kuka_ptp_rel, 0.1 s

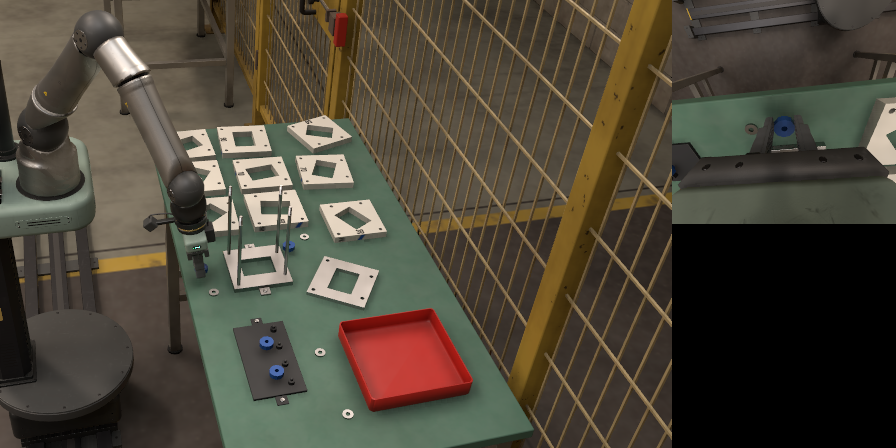R joints 50 30 -7 109 15 39 -66, 344 -402 32, 12 0 -99, 2 100 0, 29. Torso joints 484. Base. Camera 103 -1815 1281, 29 74 -61, 95 -30 10

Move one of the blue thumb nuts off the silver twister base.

PTP_REL {A1 0.11, A2 0.32, A3 0.11, A4 0.10, A5 0.13, A6 -0.43, A7 -0.16}
GRIP(0.2)
